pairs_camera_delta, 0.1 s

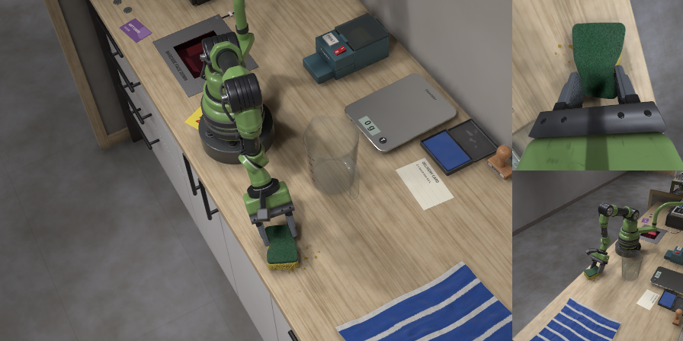R 49 135 1828, 30 89 35, -95 32 -1, 51. Camera 1542, -10 -62 -78

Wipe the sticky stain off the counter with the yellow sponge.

position x=+13 y=-2 z=+1 rotation rx=+0.0 ry=-1.1 rz=-2.0 grip=-1
